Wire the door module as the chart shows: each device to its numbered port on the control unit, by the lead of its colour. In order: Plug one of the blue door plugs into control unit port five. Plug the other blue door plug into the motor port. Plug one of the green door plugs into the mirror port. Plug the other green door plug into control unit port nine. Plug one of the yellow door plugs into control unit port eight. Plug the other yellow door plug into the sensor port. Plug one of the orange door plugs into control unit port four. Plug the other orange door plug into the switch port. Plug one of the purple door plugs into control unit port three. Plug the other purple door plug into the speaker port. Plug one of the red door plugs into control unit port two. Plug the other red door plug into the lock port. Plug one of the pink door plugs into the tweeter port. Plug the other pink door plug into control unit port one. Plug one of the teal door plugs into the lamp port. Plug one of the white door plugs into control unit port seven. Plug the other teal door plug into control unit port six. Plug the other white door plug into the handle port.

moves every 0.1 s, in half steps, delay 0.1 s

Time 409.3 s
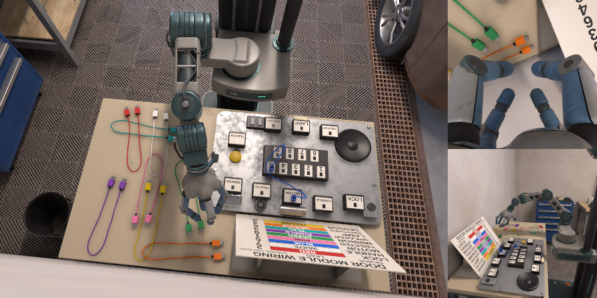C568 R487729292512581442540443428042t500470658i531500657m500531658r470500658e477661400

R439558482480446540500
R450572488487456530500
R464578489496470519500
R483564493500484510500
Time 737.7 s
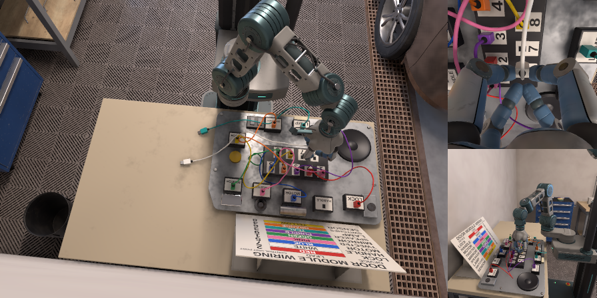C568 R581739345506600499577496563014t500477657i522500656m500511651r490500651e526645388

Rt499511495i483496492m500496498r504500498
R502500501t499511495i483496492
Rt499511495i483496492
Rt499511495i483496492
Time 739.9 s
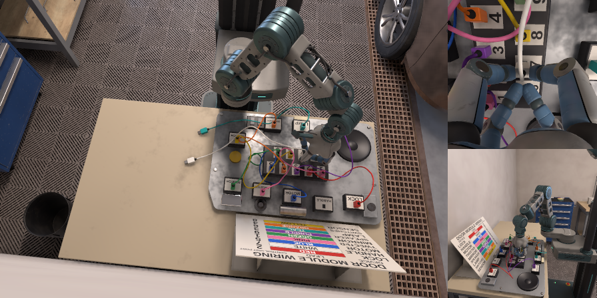C568 R577749346491600499577508563014t500478657i523500656m500511651r490500651e534647385

R497502501499500497500t499511495i484495492
R497502501498500492500t499511495i484495492
R497502501499498487500t499511495i484495492
R496500499500498486500t499511495i484495492
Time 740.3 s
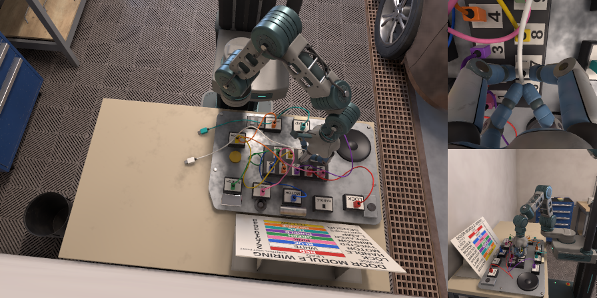C568 R577749346496600498577504564014t500478657i522500656m500511651r490500651e532646386

R498500499500500490500t499511495i484495492
Rt499511495i484495493
R500502500t499511495i484495493
Rt499511495i484495493
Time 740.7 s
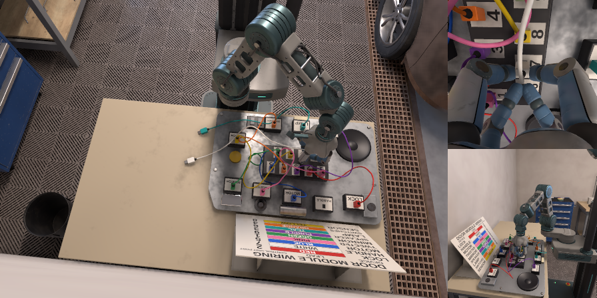C568 R577749346500600498577501564014t500478657i523500656m500511651r490500651e529646386

Rt499511495i484495492
Rt499517491i476495486m500489493r511500493
Rt499522488i469496481m500482488r518500488
R501504498t499522487i468496480m500482487r518500487
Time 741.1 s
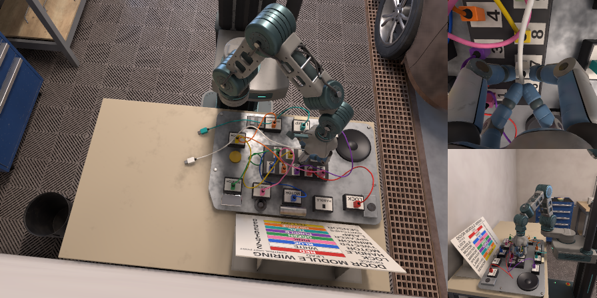C568 R577749346500600498577501564013t500478656i522500656m500510651r491500651e529646386

R501508498t499521488i469496480m500483488
R501512498t499521488i469496480
R498516499t499521489i469496481
R498514499500500500500t499521489i469496481
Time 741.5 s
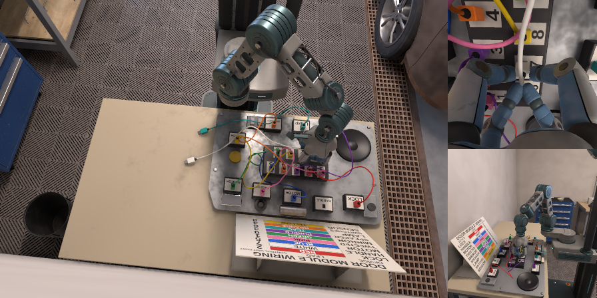C568 R577750346500600498577501564012t500479656i522500655m500509650r491500650e530646386

R498516499t499521489i469496481
R498518499t499521489i469496481
R497518498t499521489i469496481
R498514499t499521488i469496481
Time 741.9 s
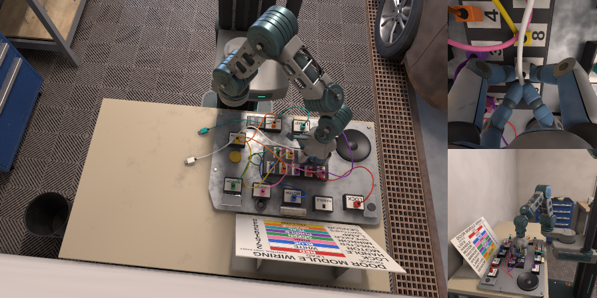C568 R577752346500600498577502564012t500479656i522500655m500509650r491500650e531647385

Rt499521488i469495481
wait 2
R498506499
R498500499
R500498500
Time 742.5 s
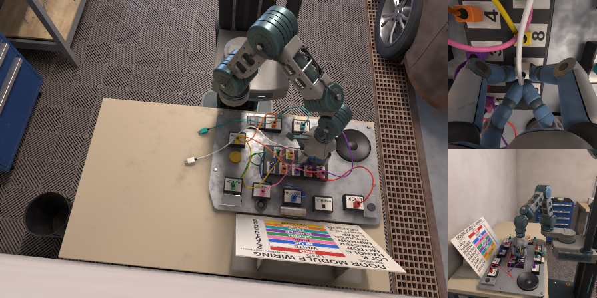C568 R577752346499600498577502564012t500478656i522500655m500509650r491500650e531647385

R500496500
hold
R500496500
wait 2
Rt500511495i483500492m500491495r509500495
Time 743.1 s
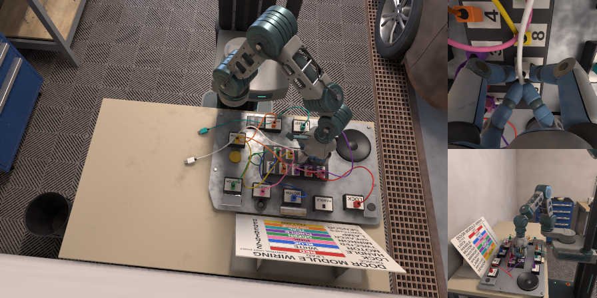C568 R577751346500600498577501564012t500478656i522500656m500509650r491500650e530647385

Rt500499500i499500500m500499500r501500500
Rt500498500i502500500m500502500r498500500
R498498499t500497500i503500500m500503500r497500500
Rt500498499i502500499
hold
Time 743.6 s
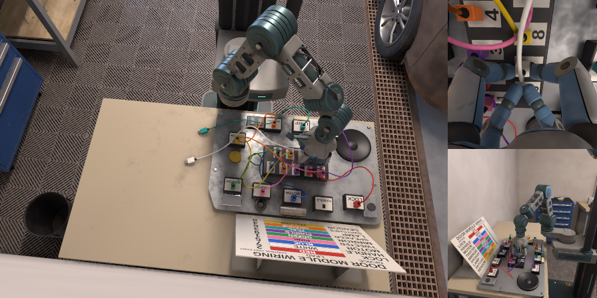C568 R577751346500600498577501564019t500474656i525500656m500513651r488500651e530646385

Ri501500499
hold
Rt500501500
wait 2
R500480500498500496500t500495501i505500501m500511503r488500503
R499456502492500490500t500494502i506500502m500515505r484500505
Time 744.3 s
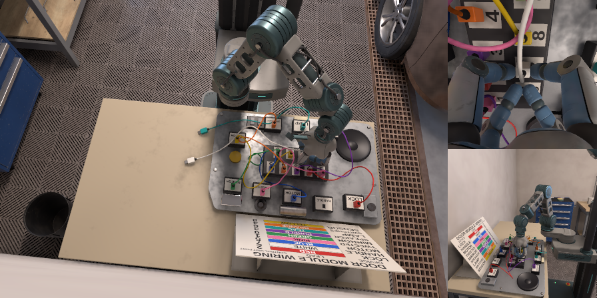C568 R577751346500600498577501564021t500474656i527500655m500514651r487500651e530646385

R492420504484500481500i506500502m500515505r484500505
R483396507479506474500t500497500i502500501m500510503r490500503
R444404517482524473500t500498500m500506502r494500502
R406432530490542476500t500501500i501500500m500502501r498500501
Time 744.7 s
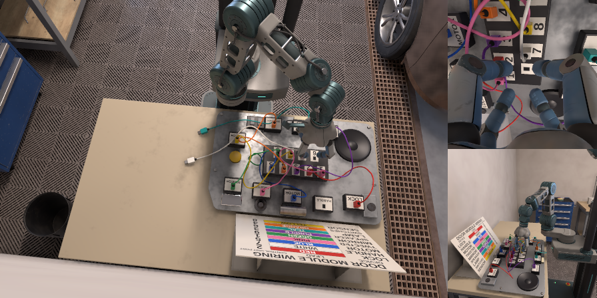C568 R572731347516597483581496558044t500468657i532500657m500530657r470500657e509642400

R391462534498558479500t500504499i495500499m500496499r504500499
R394480534502568480500t500502500i498500500m500499500r501500500e389514576
R399492530508572481500t500503499i494500498m500494498r506500498e407516567
R402496529511570484500t500499501i501500501m500502501r499500501e423512559
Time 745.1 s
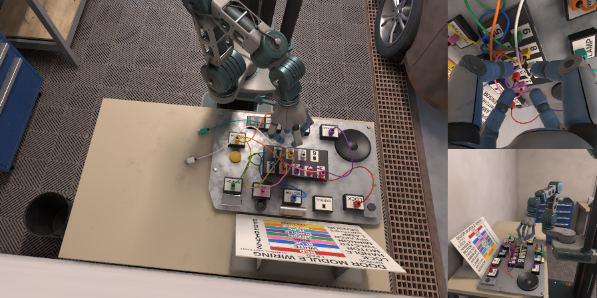C568 R553725353522594474596484522040t500470657i530500657m500529657r471500657e489644414

R413498527512566489500i501500501m500502501r498500501e440506548
R422498524513562492500e454498541
R431500523510558492500e466496539
R435500521507554493500e473496539
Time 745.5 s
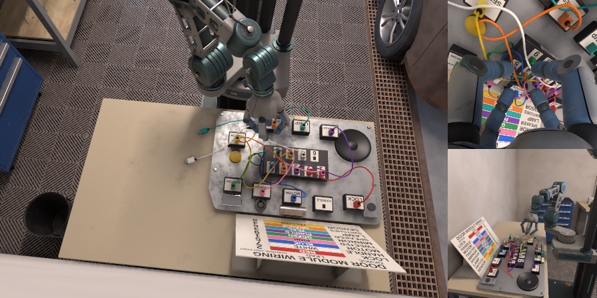C568 R535725359517594472593475474041t500469658i530500657m500530657r470500657e476645426

R441500518506550495500e479498537
R447500517506548495500e484498533
R448502515506548495500e486498534
R445502516503550495500e486500531
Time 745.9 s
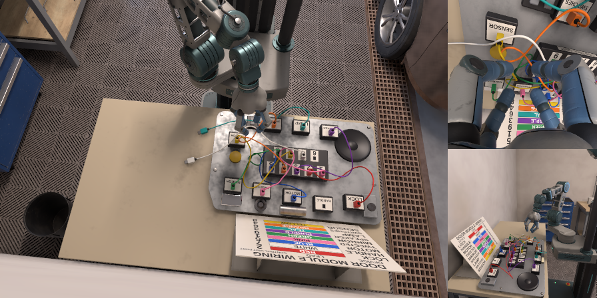C568 R523725363511595471576473441042t500469658i530500658m500530657r470500657e470645434

R447504517503550495500e487502533
R450504516503550495500e493500532
R448506515502550497500e495498528
R448508515502552497500
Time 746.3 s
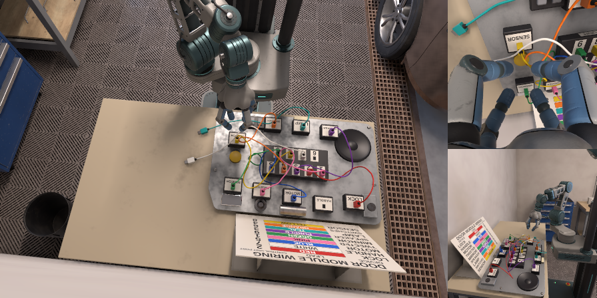C568 R511725366504595470548472417042t500469658i530500658m500530657r470500657e468645441

R448510515502552497500
R450512516501552498500e502498518
R450516516500552500500e510492517
R451518515500552500500
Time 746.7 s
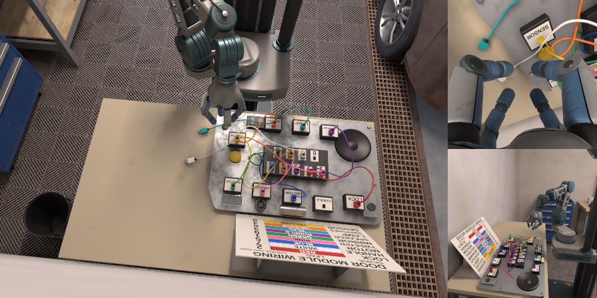C568 R500728370495596471513472405042t500469658i530500658m500530657r470500657e467645446

R452522513502550501500
R455528513502548504500e518494495
R458532512501546506500e527490489
R463536511503540507500e528492480
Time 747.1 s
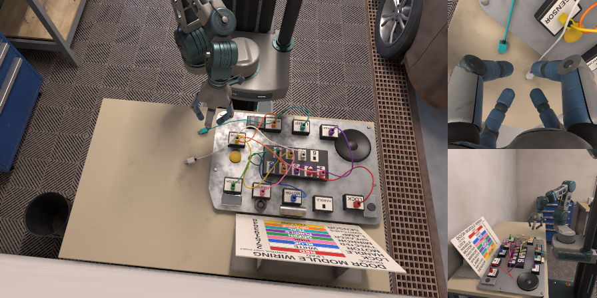C568 R490733373483596476478473406042t500469658i530500658m500530657r470500657e470643447

R467540509504532508500e527494468
R473546508508526510500e531496458
R481550506509518511500e538498448
R486552503511508512500e537502443
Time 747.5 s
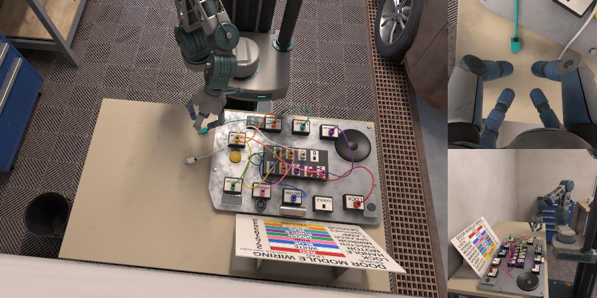C568 R483742375473595485459474413042t500469658i530500658m500530657r470500657e477642441

R492546502512502511500e532506447
R496536499510498507500
R499520502505498503500
hold
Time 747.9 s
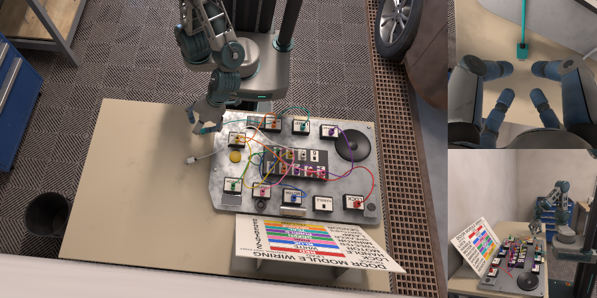C568 R481751375466594493459478411042t500469658i530500658m500530657r470500657e483643430

hold
hold
R497512501497502498500
R494524501493506495500
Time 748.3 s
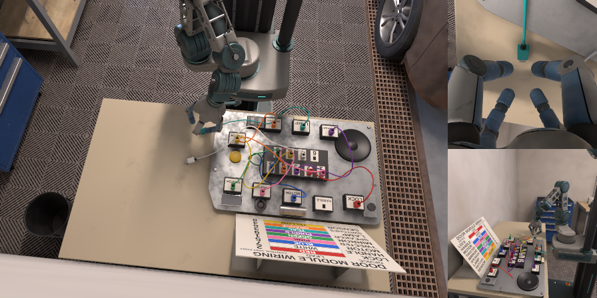C568 R481752375466594492459478411042t500469658i530500658m500530657r470500657e484643429

R495530504493506495500
R498532503493506495500e509506497
R503530502e513508495
R506524502e512506489
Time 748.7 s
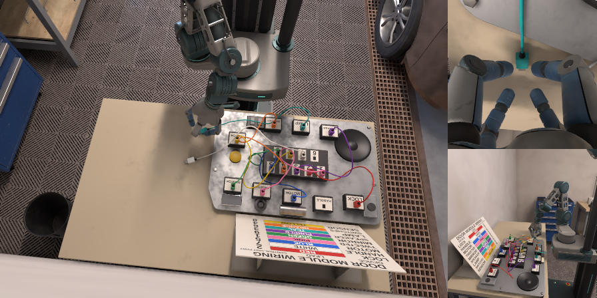C568 R480758376469594490454475414042t500469658i530500658m500530657r470500657e485643428

R506518499
R503514499t500506500i494500500m500494500r506500500
R503506502t500512500i488500500m500488500r512500500
R503502502t500513500i488500500m500488500r512500500
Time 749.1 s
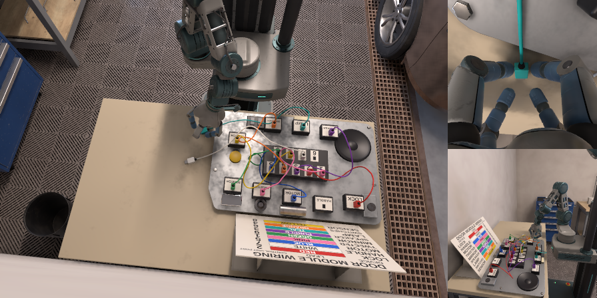C568 R481762376469594489454475415031t500475658i526500658m500525658r475500658e487645425

R504502501t500503498i495500498m500496498r504500498
R504502501t500508494i484500491m500489493r511500493
Rt500515490i474500484m500481487r520500487
Rt500518490i473500483m500479486r521500486
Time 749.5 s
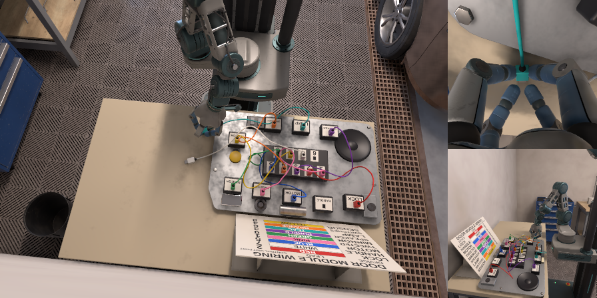C568 R482762376469594489454475415018t500477657i523500657m500515653r485500654e487645425

Rt500517491m500487491r513500491
Ri474500485m500489493r511500493
Rt500516492
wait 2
R497486501495504497500
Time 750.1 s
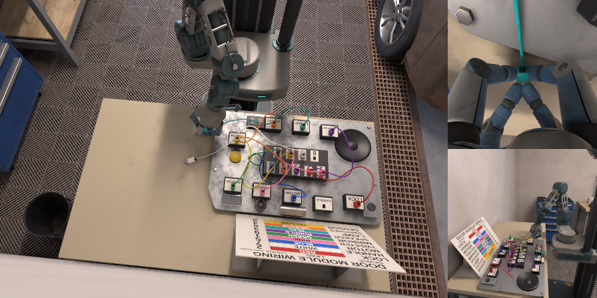C568 R482762376469594489454475415012t500478656i522500656m500510650r491500650e488645425

R496470499492506494500
R496456502488506492500
R500448500488504492500
R503444499490498493500
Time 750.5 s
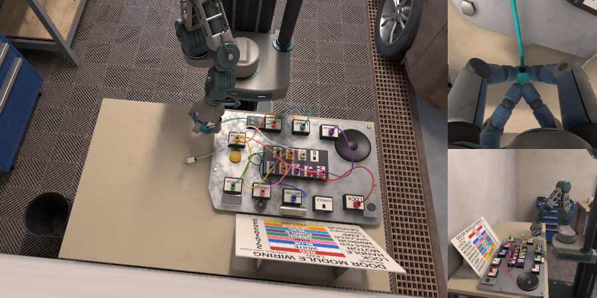C568 R482755376473595484450472418012t500478656i522500656m500510650r491500650e484643432

R504444498492494494500
R506446499492490494500
R508446498493486495500
R511446498494480498500
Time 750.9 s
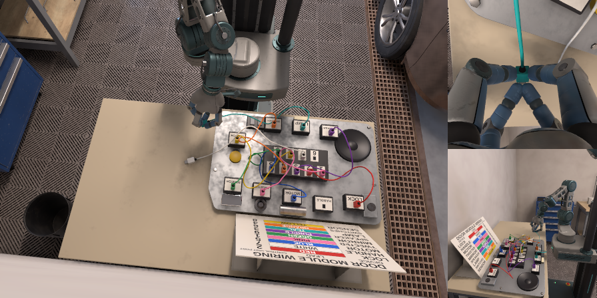C568 R483743376478595476453469417012t500478656i522500656m500510650r491500650e478642445

R515446496496474499500
R518448495497470501500
R521450495497466501500
R525452493496462502500e486504527
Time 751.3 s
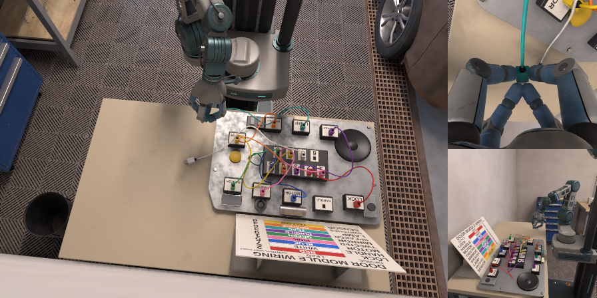C568 R487731375485594469473466410012t500478656i522500656m500510650r491500650e472643456

R527452492496460502500
R530456492496458502500
R532458488493456503500
R537462489493454503500
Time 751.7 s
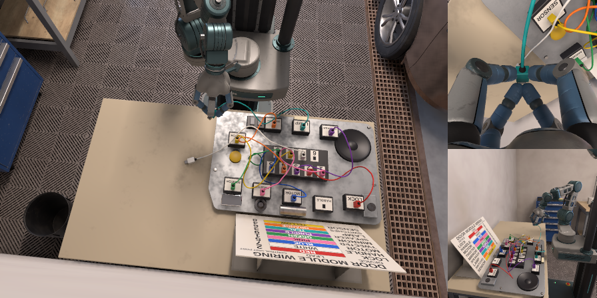C568 R493721373494592462503462408012t500478656i522500656m500510650r491500650e469644460

R541466490495454504500
R543470486495454504500
R546474486494452505500
R548478487494452505500
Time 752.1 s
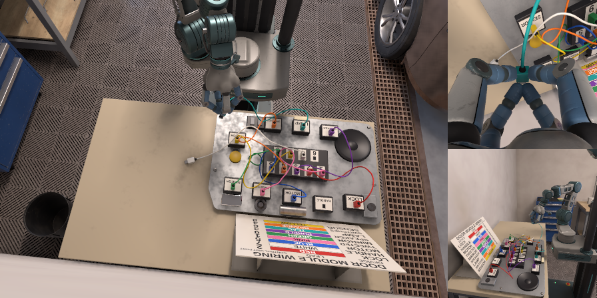C568 R501715370503591458531459414012t500478656i522500656m500510650r491500650e466645460

R548480487493452507500
R551484486493452507500
R553488486493452510500
R552490485493452510500
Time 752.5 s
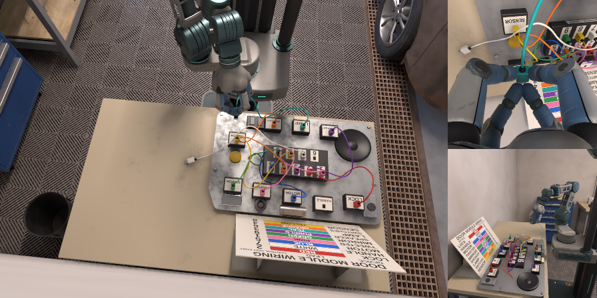C568 R512711368513589457561458433012t500478656i522500656m500510650r491500650e465645456

R552494485495454511500
R552496485495456511500
R555498484495456511500
R555500484494456513500
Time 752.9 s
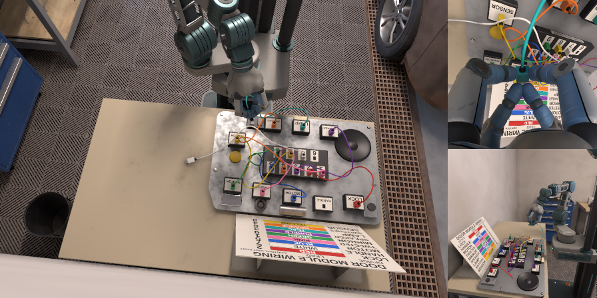C568 R525710364521589459585463462012t500478656i522500656m500510650r491500650e467644446

R557500484493456514500e523492455
R563500483494456515500
R569500482491456516500
R575500479490454518500
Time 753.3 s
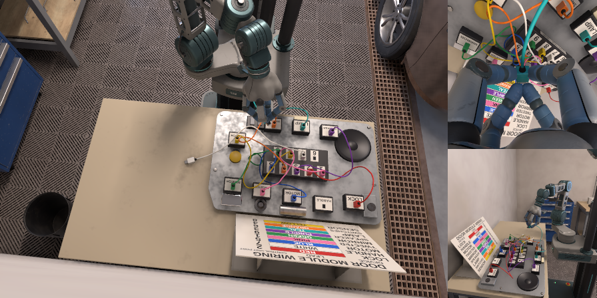C568 R538710360523590462596473494012t500478656i522500656m500510650r491500650e473642435

R582500476490452522500
R593500472494456533500
R602502468499462543500
R609508469506468551500t500515492i473500484
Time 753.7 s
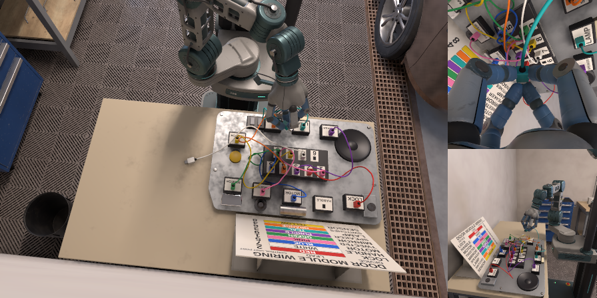C568 R554710355517592465597491523012t500478656i522500656m500510650r491500650e483642422

R611514470512474552500
R599522476518480544500
R583528482519484532500
R567528483518486527500
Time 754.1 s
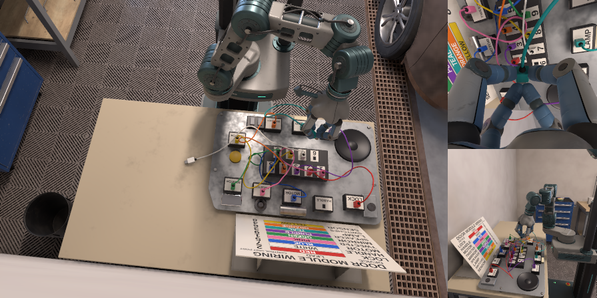C568 R575713349491597477589518542012t500478656i522500656m500510650r491500650e520646399

R563532483519488525500
R567550483522488525500
R566566482525488524500
R553574483523488523500
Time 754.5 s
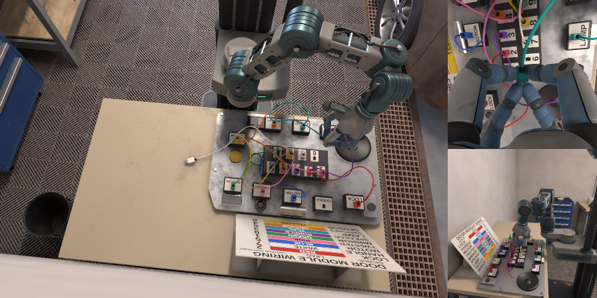C568 R588722346475597491580525554012t500478656i522500656m500510650r491500650e550651389

R541584487521490522500
R525578493516494519500
R511558495511496512500e552542480
R502534497505498506500
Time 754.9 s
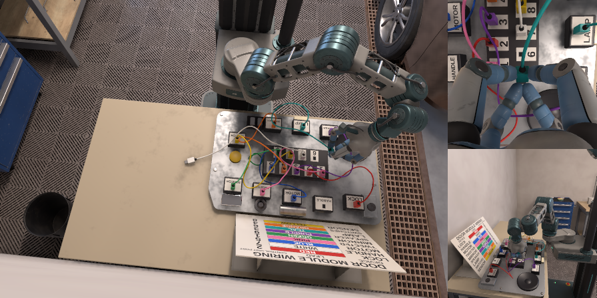C568 R596739344460592504572528563012t500478656i522500656m500510650r491500650e576662382

R498514499501500503500
Rt500518492m500488493r512500493
hold
hold
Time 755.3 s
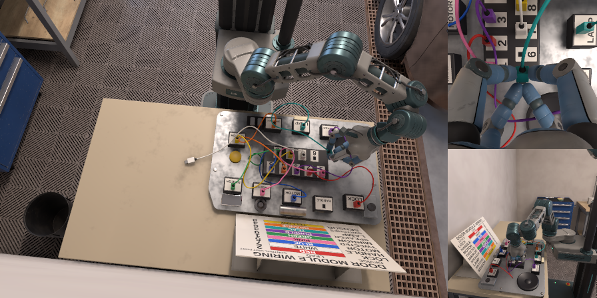C568 R595741344459591505572529563012t500478656i522500656m500510650r491500650e577663381

R487500498
R473500501t500516492i475500486m500489494r510500494
R460502502t500515493i477500488m500491495r509500495
R457506502t500514493i478500489m500492496r508500496
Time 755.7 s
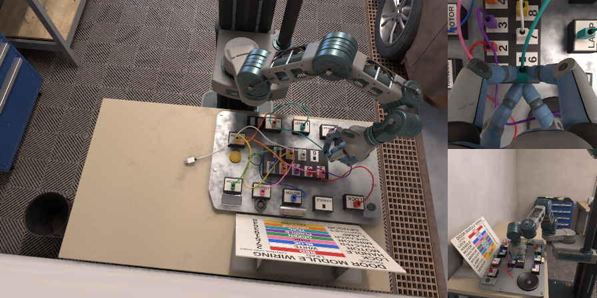C568 R592741344459591504572529563012t500478656i522500656m500510651r491500651e574663381

R462512503503502507500t500514494i479500489m500493496r507500496
R472518502504502512500t500513494r506500496
R488526499504504519500i479500490m500494497r506500497
R498528499504504522500i480500490
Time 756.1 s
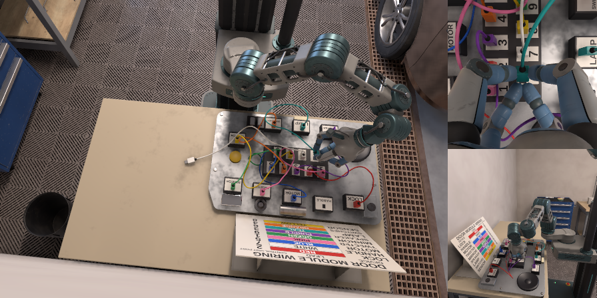C568 R585744344454589506571532563013t500478656i523500657m500510651r490500651e569663380

R503526499505504521500
R501522503503504517500t500513495m500494497r506500497
R499516502
R499512502
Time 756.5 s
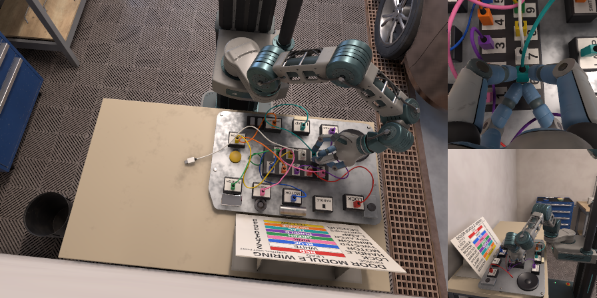C568 R584749344443582511568539562013t500478657i523500657m500510652r490500652e584668379

R499510502e501498498
R500510500e501498498
R502508501
R501506498
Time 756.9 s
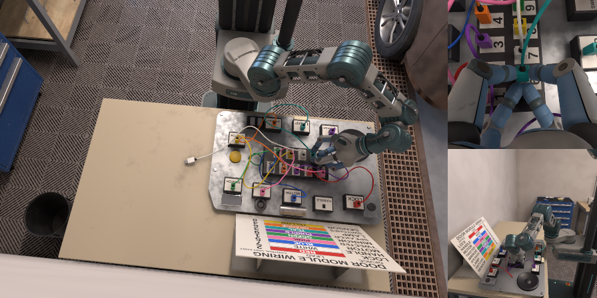C568 R584751345443581510568540561013t500478657i523500657m500510652r490500652e585668379

R502504497500500490500
R505502496498500482500
R502498497497500473500
R507498497494500469500
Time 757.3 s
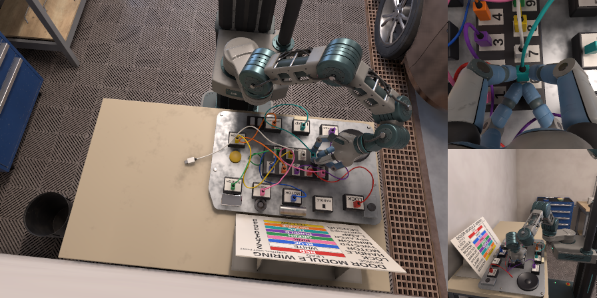C568 R585751344449586509571536561013t500478657i523500657m500510652r490500652e577666378

R508496498494500467500
R507496497495500465500
R507494497495500462500
R507494497494500459500
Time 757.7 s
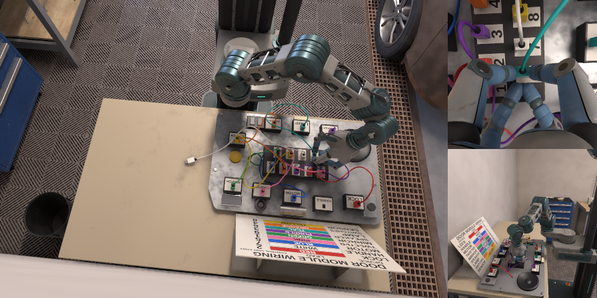C568 R586750344468595504577523560013t500478657i523500657m500510652r490500652e556663379

R504494498495500458500
R500494500495500458500
R500494500495500458500
R497494501496500461500
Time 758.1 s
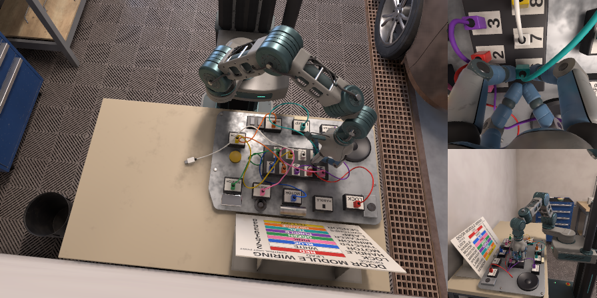C568 R587749344499600499581502559013t500479657i523500657m500510652r490500652e533657382

R500498500499500477500
R502500501502500497500
R506502499502500504500
hold
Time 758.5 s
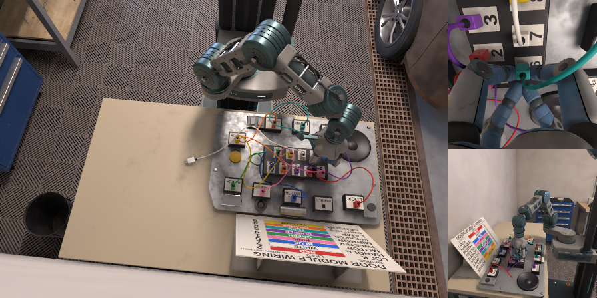C568 R587749344506600499581496559012t500479657i523500657m500510652r490500652e529656383

hold
hold
hold
R503502499499500504500t500519490i470500484m500485491r515500491
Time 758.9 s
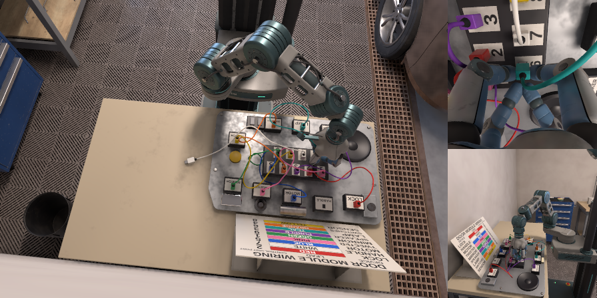C568 R587749344506600499581496559012t500479657i523500657m500510652r490500652e529656383

R504502498500500510500t500523487i464500478m500480486r520500486
Rm500480486r520500486
Ri464500477m500480486r520500486
R501502498
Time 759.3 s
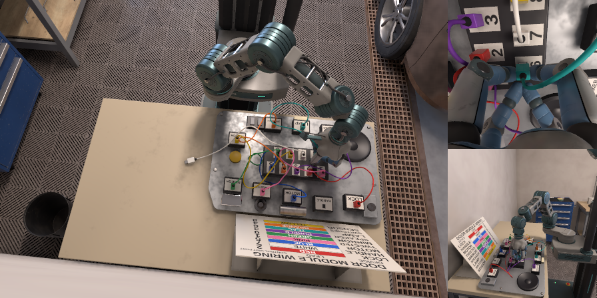C568 R587749344501600500581500559010t500480656i523500657m500509651r491500651e531657383

hold
R503504499
R501506498
hold
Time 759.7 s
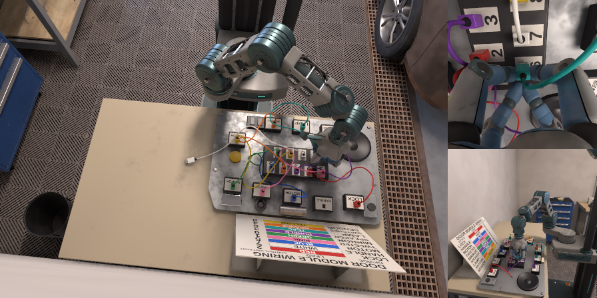C568 R587749344501600499581500559010t500480656i523500657m500509651r491500651e532657382

R501506498
R501506498
hold
hold
hold
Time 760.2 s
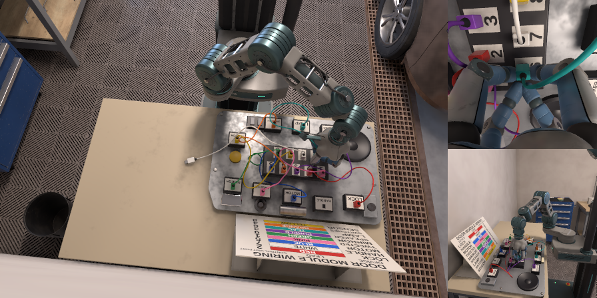C568 R587750344501600499581500559010t500480656i523500657m500509651r491500651e532657382

R502504497501500503500
hold
R502508497
R501510498500500500500
